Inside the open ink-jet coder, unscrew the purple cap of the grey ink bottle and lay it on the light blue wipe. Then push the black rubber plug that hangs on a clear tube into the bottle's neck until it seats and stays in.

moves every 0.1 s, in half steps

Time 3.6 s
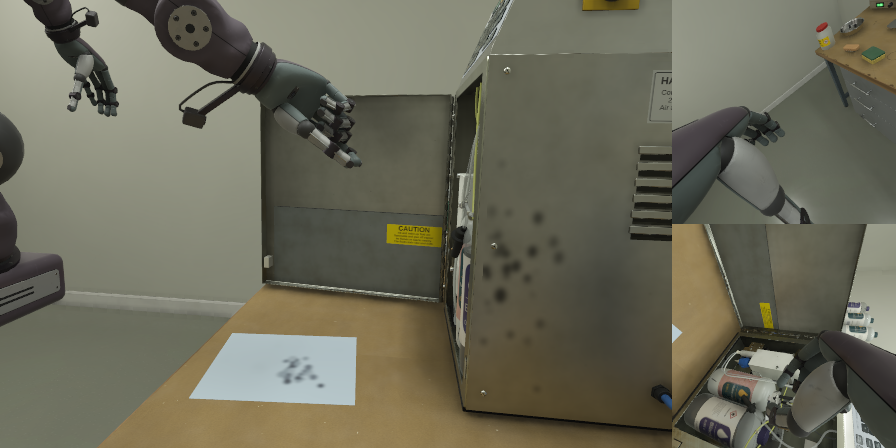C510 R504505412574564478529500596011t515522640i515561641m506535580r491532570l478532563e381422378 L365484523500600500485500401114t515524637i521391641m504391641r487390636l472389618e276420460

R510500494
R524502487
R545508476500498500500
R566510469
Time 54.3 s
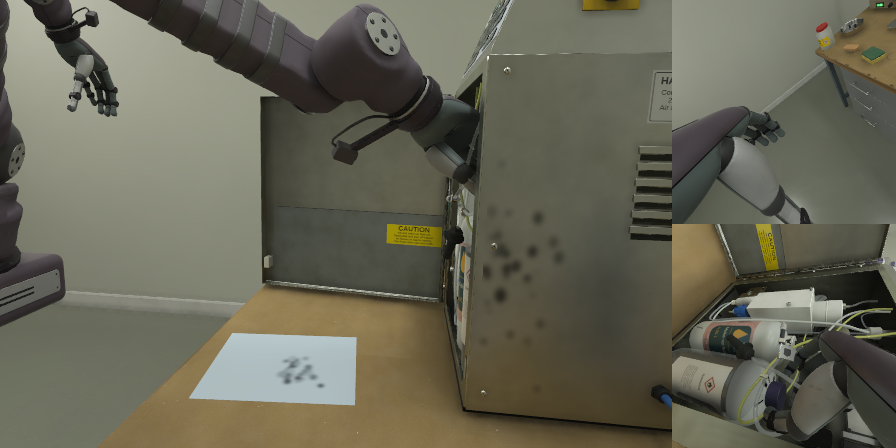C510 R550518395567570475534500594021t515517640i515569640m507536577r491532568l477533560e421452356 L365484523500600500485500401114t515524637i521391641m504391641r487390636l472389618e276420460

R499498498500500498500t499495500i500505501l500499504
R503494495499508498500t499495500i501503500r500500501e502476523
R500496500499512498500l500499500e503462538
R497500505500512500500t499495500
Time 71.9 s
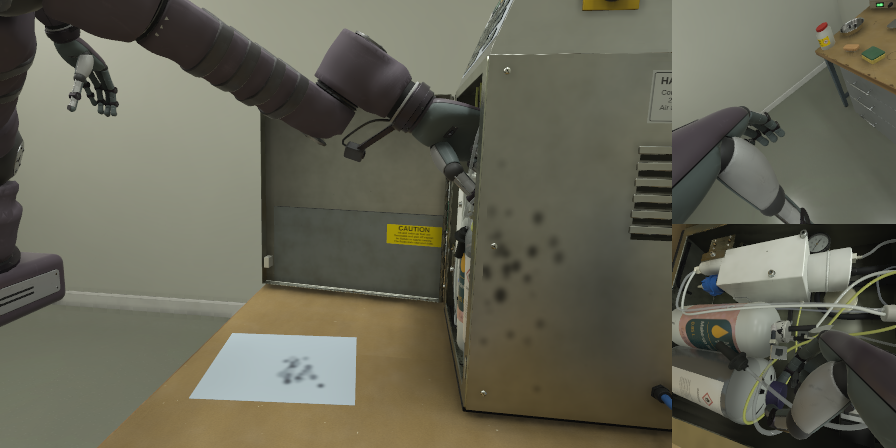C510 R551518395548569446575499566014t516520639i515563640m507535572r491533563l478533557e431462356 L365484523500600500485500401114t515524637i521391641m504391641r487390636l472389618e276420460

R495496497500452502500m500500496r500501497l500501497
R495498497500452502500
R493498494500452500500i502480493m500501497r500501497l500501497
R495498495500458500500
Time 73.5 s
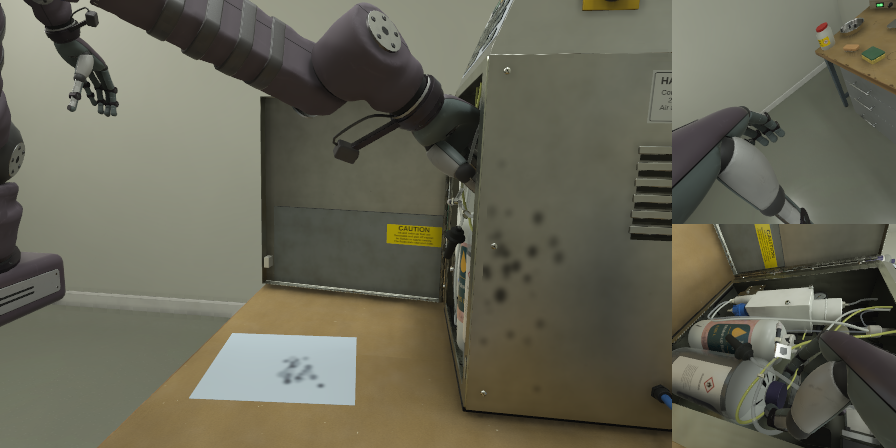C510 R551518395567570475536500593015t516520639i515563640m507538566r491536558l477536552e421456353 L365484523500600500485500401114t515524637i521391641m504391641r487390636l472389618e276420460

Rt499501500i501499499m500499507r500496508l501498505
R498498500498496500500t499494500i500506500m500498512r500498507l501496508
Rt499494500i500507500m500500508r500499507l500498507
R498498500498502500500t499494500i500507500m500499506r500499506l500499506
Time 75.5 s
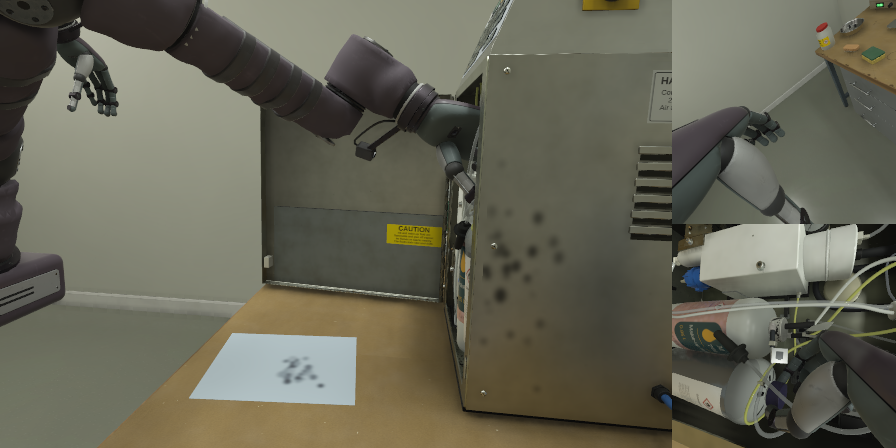C510 R551518396537569438587499550014t515520640i515563640m507535576r491532566l478532560e436463360 L365484523500600500485500401114t515524637i521391641m504391641r487390636l472389618e276420460

R495498497500472502500i502481493m500500496r500501496l500501497
R495498497500462502500i502480493m500500496l500501497
R493498496500456502500t501521495m500500496r500501497l500501497
R493498496500454502500m500500496r500501497l500501497
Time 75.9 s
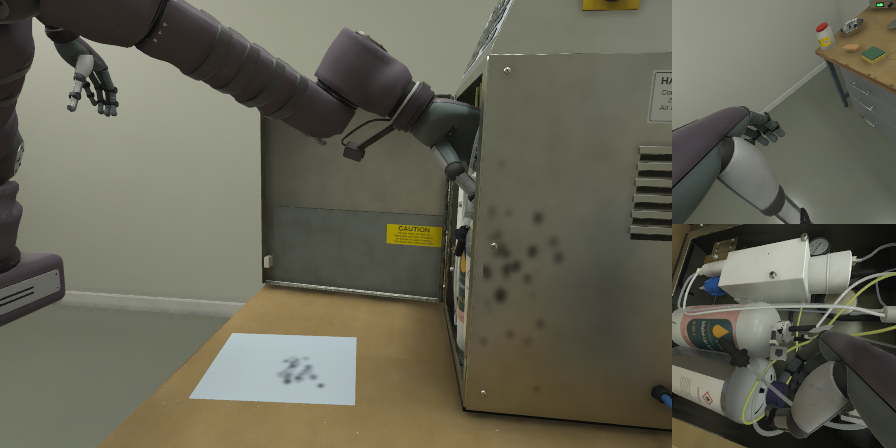C510 R551518395549569447573500568014t516521640i515563641m507535571r491534562l478533556e430464355 L365484523500600500485500401114t515524637i521391641m504391641r487390636l472389618e276420460

R493496494500454500500
R495498495500454500500m500501497r500501497l500501497
R495498495500454500500
R495498495500458500500
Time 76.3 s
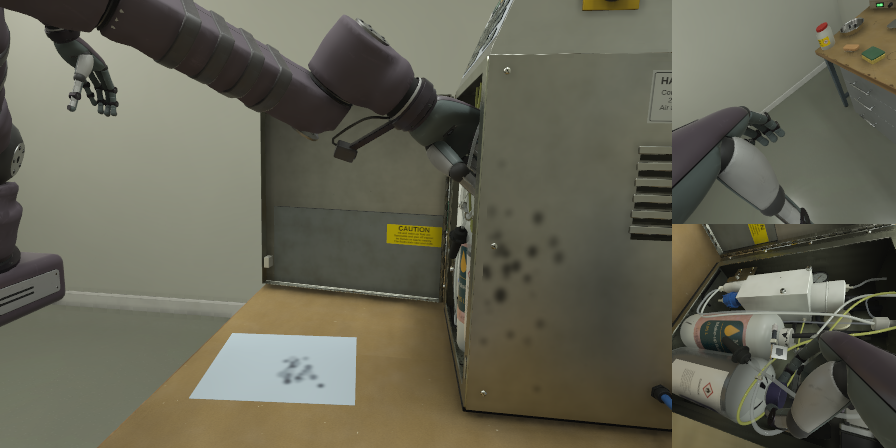C510 R551518395562569463552500586014t516521640i515563641m507536567r491535559l478534553e424462351 L365484523500600500485500401114t515524637i521391641m504391641r487390636l472389618e276420460

R496498493500462500500m500502498r500502499l499501499e482450522
R498498493500468500500
R499498496498478500500t500515497i502486495m500500502r500500502l500500502
R499498498498488500500t500503499i501497498m500499507r500498506l501497506
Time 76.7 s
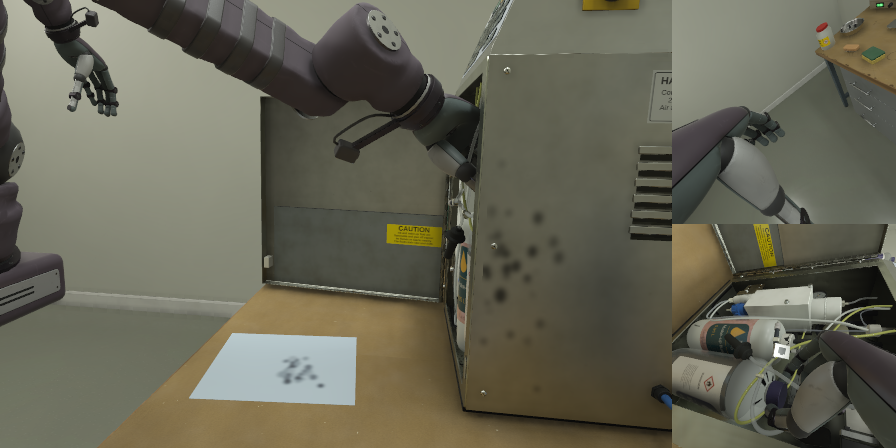C510 R551518395567570474537500593015t516521640i515564641m507537566r491536558l477535553e422454354 L365484523500600500485500401114t515524637i521391641m504391641r487390636l472389618e276420460

R499500498498494500500t499494500i500505500m500497510r500496511l500498507
R499500498500496500500t499493500i500506500m500498510l500499506
Rt499493500i500506500m500500507r500499506l500499505
R498498500499502498500i501504500m500501504r500500502
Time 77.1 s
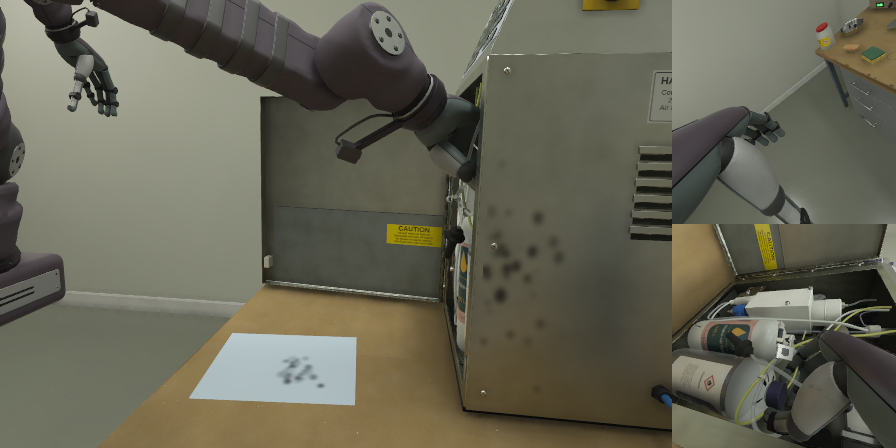C510 R551518395567570476534500594021t515516639i514570640m507535579r491532569l477533561e422457352 L365484523500600500485500401114t515524637i521391641m504391641r487390636l472389618e276420460

R498498500499512498500t500495500i501503500e500470525
R497498503498520500500
R497498505500524500500t500495500
R497498505500530500500
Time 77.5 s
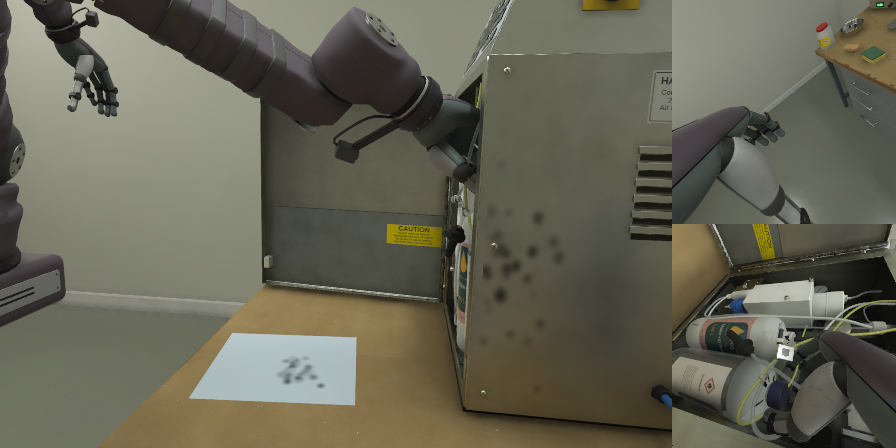C510 R551518395565570469543500590023t515515639i515572640m507535580r491532570l477532563e422454355 L365484523500600500485500401114t515524637i521391641m504391641r487390636l472389618e276420460

R499496506500538498500i500500501
R500494506499544498500
R502494507499548498500t500494500
R502494507500550498500i499500500
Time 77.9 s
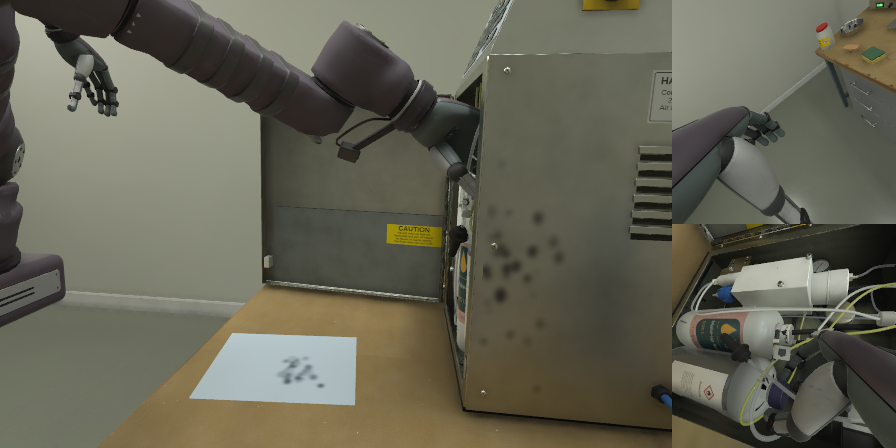C510 R551518395556570455563500578023t515515639i516570641m507535580r491532570l477532563e426462352 L365484523500600500485500401114t515524637i521391641m504391641r487390636l472389618e276420460

R502494507500550498500
R502494507500550500500t500508501i499488500
R502494507500550500500t500506500
R502494507500542500500t500509500i500497499
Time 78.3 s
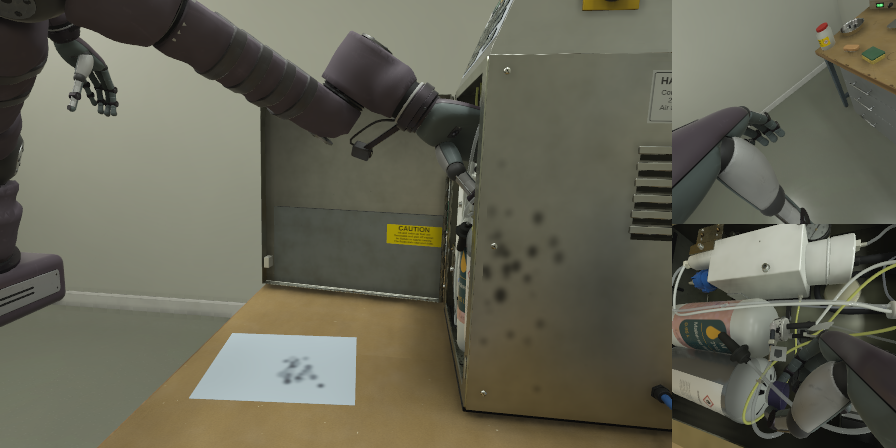C510 R551518395540570441583500556016t515518640i514564642m507535580r491532570l477532563e434463358 L365484523500600500485500401114t515524637i521391641m504391641r487390636l472389618e276420460

R501496504498528500500t501506499i502490497m500500499r500500499l500500499
Rt501514497i502482494m500500496r500500496l500500497
Rt502520495i503475491
R500498502500494502500m500500496r500500496l500501497
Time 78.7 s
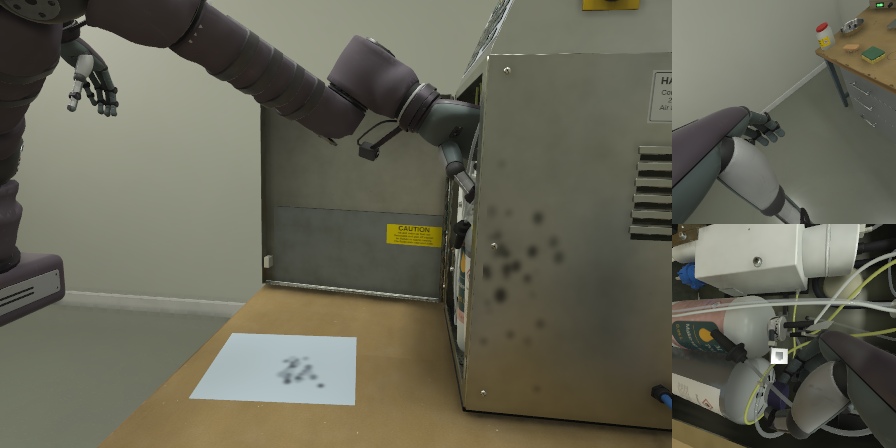C510 R551518395534569436589499546015t515519640i515561641m507536576r491532566l477532560e436462362 L365484523500600500485500401114t515524637i521391641m504391641r487390636l472389618e276420460

R498498501500478502500t501521495m500500496r500501496l500501497
R494498499500464502500m500500496l500501497
R493498496500456502500t501522495m500500496r500501497l500501497
R493496496500452502500m500500496r500501497l500501497
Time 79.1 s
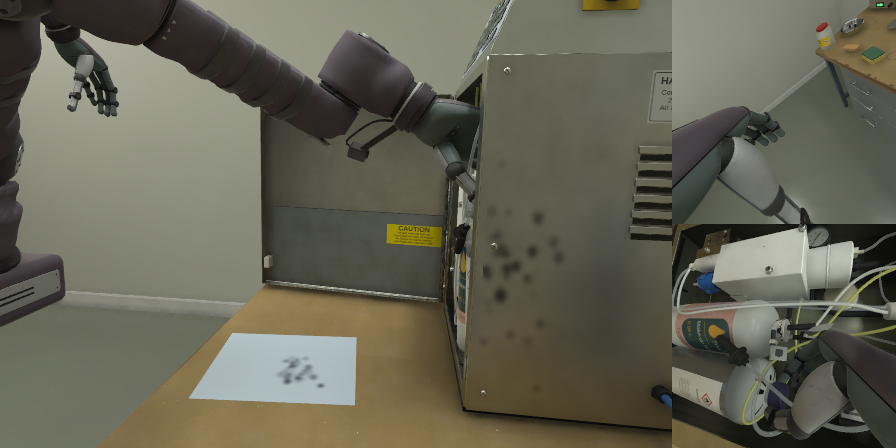C510 R551518395546569444577499563015t515519640i515561641m507536571r491534562l477534556e432463357 L365484523500600500485500401114t515524637i521391641m504391641r487390636l472389618e276420460

R493496496500450502500
R493496494500452500500m500501496r500501497l500501497
R493498494500452500500
R493498494500456500500
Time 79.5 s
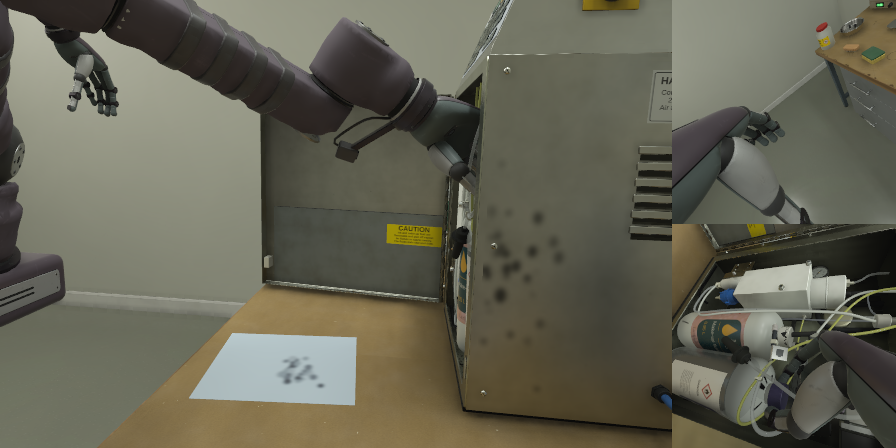C510 R551518395559569458558500581015t515518640i515561641m507537567r491535559l477535553e425462352 L365484523500600500485500401114t515524637i521391641m504391641r487390636l472389618e276420460

R495498495500464500500m500501499r500502499l500501499
R495498495500472500500
R498498493500476500500e492452533
R497498495498478500500
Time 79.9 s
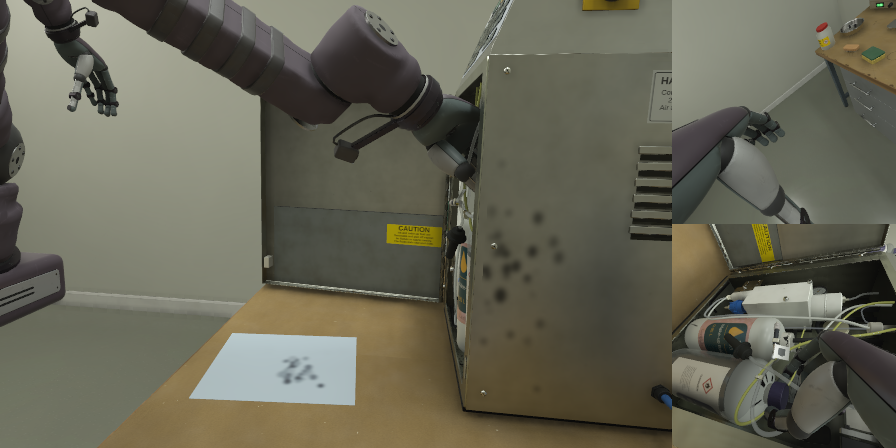C510 R551518395566570472540499592016t515519640i515561641m507537566r491537558l477536552e422453356 L365484523500600500485500401114t515524637i521391641m504391641r487390636l472389618e276420460

hold
hold
hold
hold
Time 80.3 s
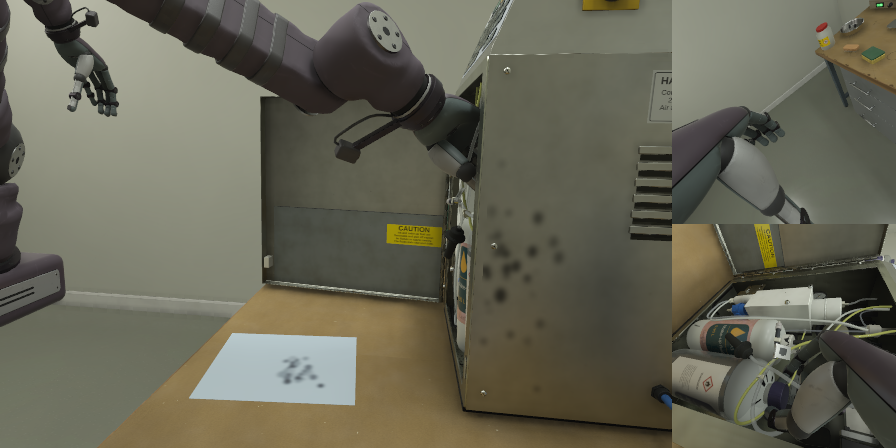C510 R551518395567570475536500593016t515519640i515561641m507537566r491537558l477536552e421453356 L365484523500600500485500401114t515524637i521391641m504391641r487390636l472389618e276420460

hold
R498496500500500500500e500490508
R498492500500502500500e500482515
R498484500498506500500e498470526
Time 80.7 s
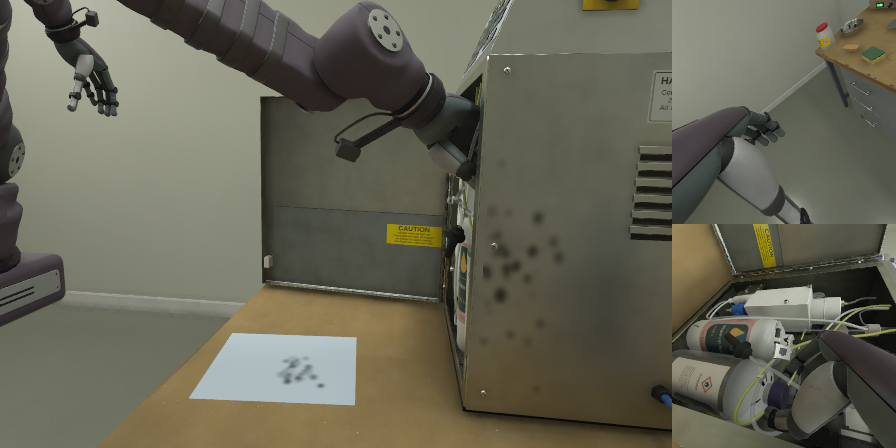C510 R551517395567570474536500593016t515519640i515561641m507537566r491537558l477536552e421451357 L365484523500600500485500401114t515524637i521391641m504391641r487390636l472389618e276420460

R496476501499508498500e496464532
R493468504500508498500e490462531
R488464505500506500500
R482462506
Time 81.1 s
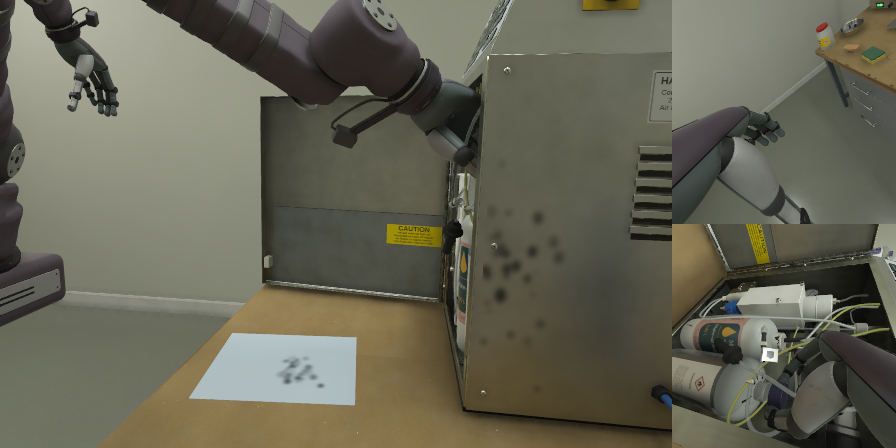C510 R551513395566569471541500591016t515519640i515561641m507537566r491537558l477535552e420445362 L365484523500600500485500401114t515524637i521391641m504391641r487390636l472389618e276420460

R478464505
R478468505
R482472506
hold
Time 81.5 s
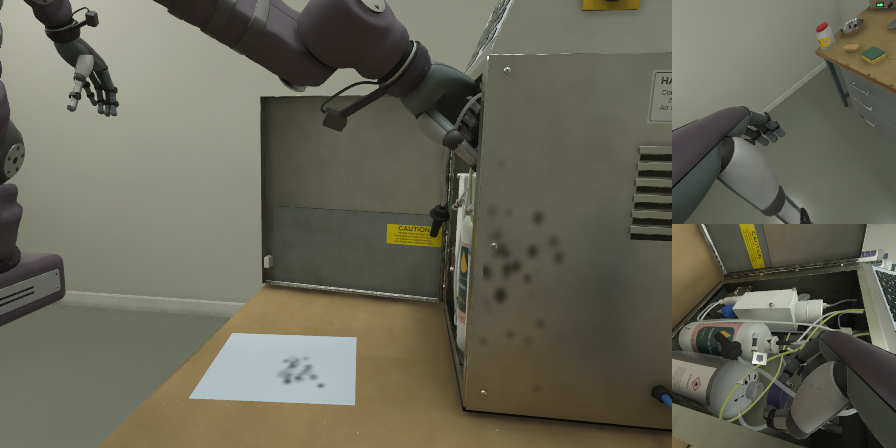C510 R547508395566569471540499591016t516519640i515561641m507537566r491537558l477536552e416444361 L365484523500600500485500401114t515524637i521391641m504391641r487390636l472389618e276420460

hold
hold
R497492503500500502500
hold
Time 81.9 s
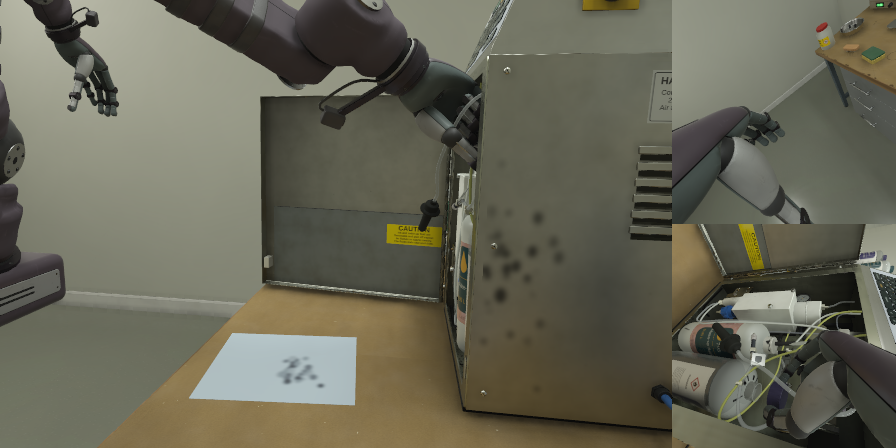C510 R547508396567569471540499592016t517519640i515561641m507537566r491537558l477536552e416443360 L365484523500600500485500401114t515524637i521391641m504391641r487390636l472389618e276420460

hold
hold
R491494504
R482494506500500502500
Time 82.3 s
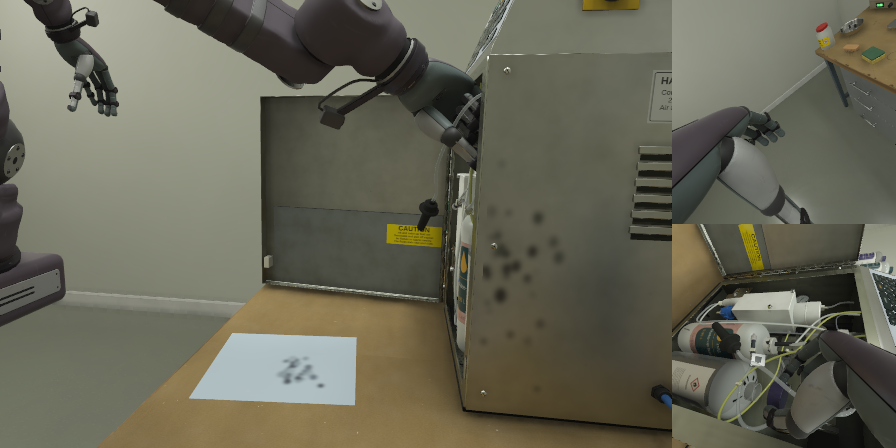C510 R547507396567569472540499592016t517519640i515561641m507537566r491537558l477536552e415444360 L365484523500600500485500401114t515524637i521391641m504391641r487390636l472389618e276420460

R467492508500498502500
R454494511500496502500
R443496513500496502500
R437498511500496502500e455482499
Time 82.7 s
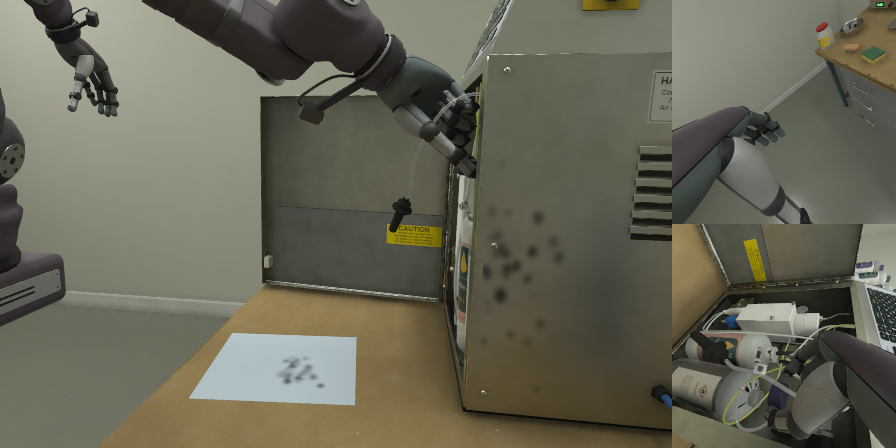C510 R540506398567569473537500593016t515519640i515561641m507537566r491537558l477536553e410441360 L365484523500600500485500401114t515524637i521391641m504391641r487390636l472389618e276420460

R434498510e452490488
R432498510500496500500e449504473
R431500512e451510467
R433502514e454516464
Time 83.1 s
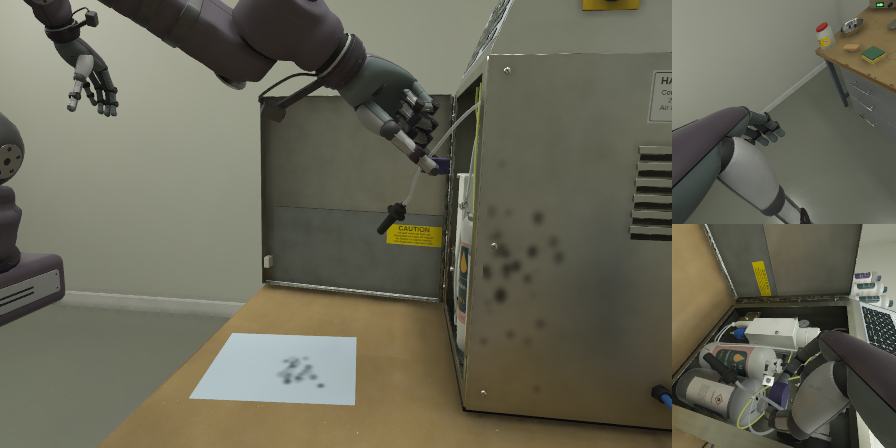C510 R530506399567569474536500593016t514519640i515561641m507537566r491537558l477536552e401440357 L365484523500600500485500401114t515524637i521391641m504391641r487390636l472389618e276420460

R434502514e455520464
R439500513e459522467
R450502510e467518475
R465500508
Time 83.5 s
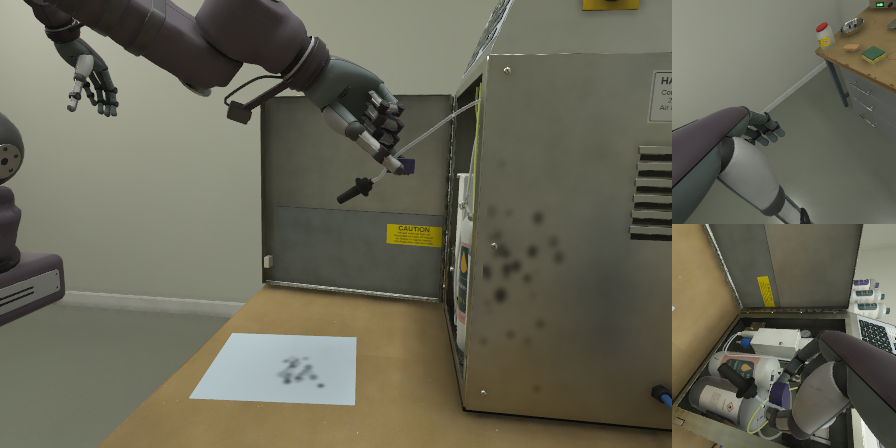C510 R519507402568569474535500594015t512519640i515561641m507537566r491537558l477536552e394444351 L365484523500600500485500401114t515524637i521391641m504391641r487390636l472389618e276420460

R481500503
hold
hold
R496498501
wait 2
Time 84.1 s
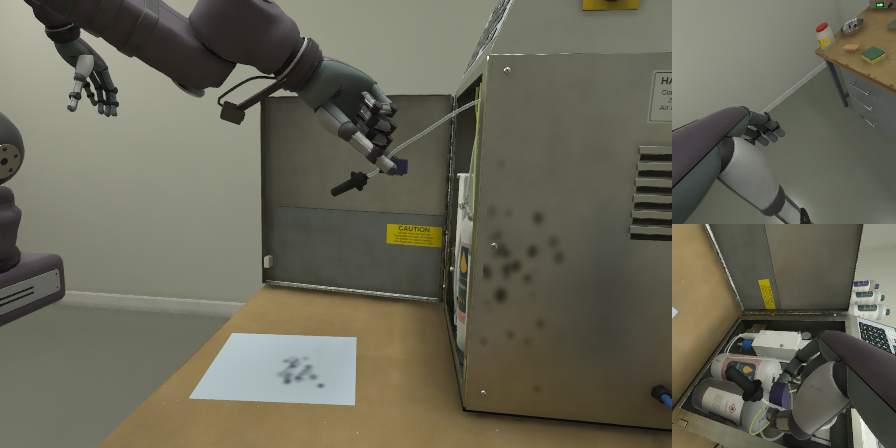C510 R517507402567569474535500594015t512519640i515561641m507537566r491537558l477536552e392444350 L365484523500600500485500401114t515524637i521391641m504391641r487390636l472389618e276420460

R492500500
R483504502
R472508505
R461510507
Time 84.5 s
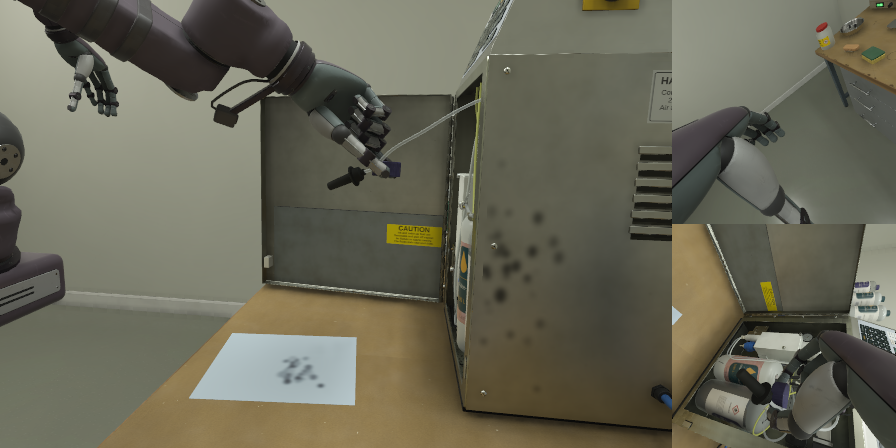C510 R515508403567569474535500594015t512519640i515561641m507537566r491537558l477536552e391445348 L365484523500600500485500401114t515524637i521391641m504391641r487390636l472389618e276420460

R452512509
R448514512
R446516511
R446518511
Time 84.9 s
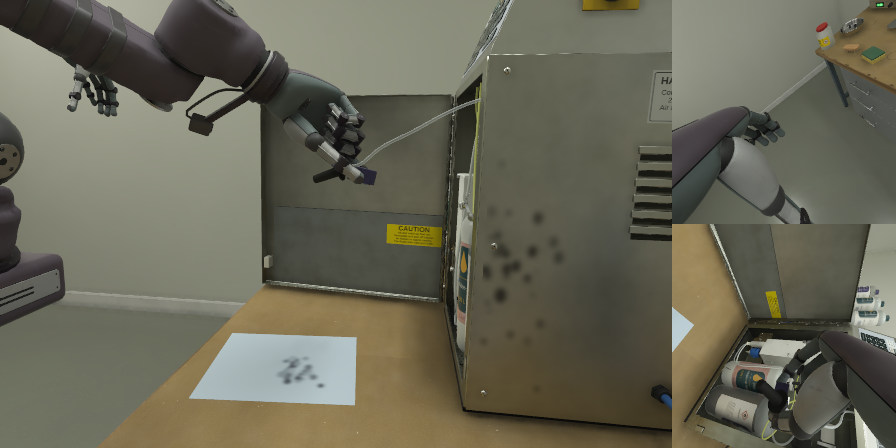C510 R506511405568569474535500594015t509520639i515562642m507537566r491537558l477536552e387451343 L365484523500600500485500401114t515524637i521391641m504391641r487390636l472389618e276420460

R444520511
R443518513e467522483
R450512510e460472519
R456510510t501521495i502477491e457426555
